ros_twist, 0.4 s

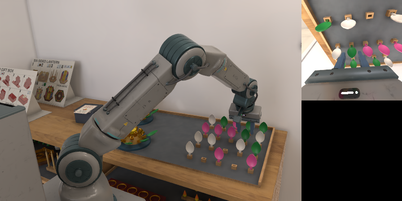R 646 -307 83, 39 1 -92, -2 100 0, 39. Base. Camera -364 -496 568, 80 50 -33, 51 -86 -5

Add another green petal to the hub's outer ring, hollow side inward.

twist: {linear: {x: -0.001, y: 0.001, z: -0.006}, angular: {x: 0.00, y: -0.07, z: 0.02}}
gripper: {position: 0.039}
cmd_vel: {linear: {x: 0.000, y: 0.000}, angular: {z: 0.000}}
